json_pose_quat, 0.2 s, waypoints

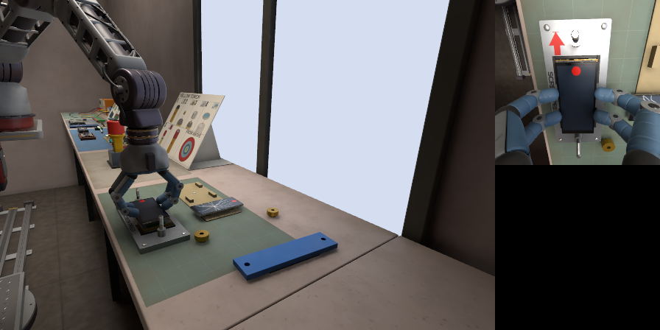R 526 -651 31, 0 0 -100, 100 -1 0, 47, tips 18 -32 132, 18 31 131, -18 31 131, -18 -32 131. Base. Camera 377 -1211 290, 57 78 -27, 81 -59 3
{"arm": {"position": [0.526, -0.651, 0.031], "rotation": [0.003, 0.712, 0.703, -0.001], "gripper": 0.047, "thumb": [0.018, -0.032, 0.132], "index": [0.018, 0.031, 0.131], "middle": [-0.018, 0.031, 0.131], "ring": [-0.018, -0.032, 0.131]}, "base": [0.000, 0.000, 0.000]}

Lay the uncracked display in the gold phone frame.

{"arm": {"position": [0.527, -0.650, 0.023], "rotation": [-0.006, 0.712, 0.703, -0.005], "gripper": 0.032, "thumb": [0.018, -0.029, 0.131], "index": [0.018, 0.024, 0.129], "middle": [-0.018, 0.024, 0.129], "ring": [-0.018, -0.026, 0.129]}}
